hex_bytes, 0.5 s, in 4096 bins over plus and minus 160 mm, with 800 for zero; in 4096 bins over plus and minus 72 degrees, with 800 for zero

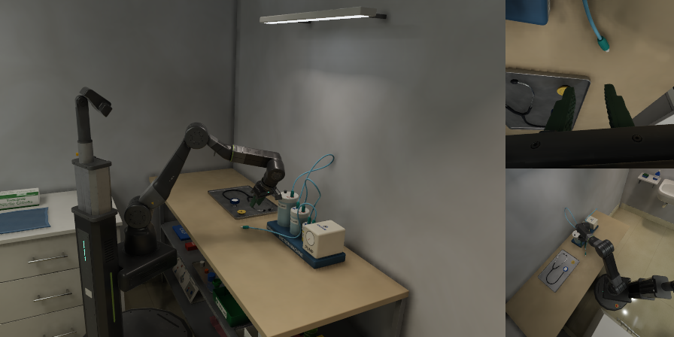R 41 696 1704, -36 86 38, -73 0 -69, 34. Base. Camera 833, 1 29 96, 100 -4 0

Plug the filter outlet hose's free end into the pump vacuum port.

8F28F9B4C7398EA652BA4800800800
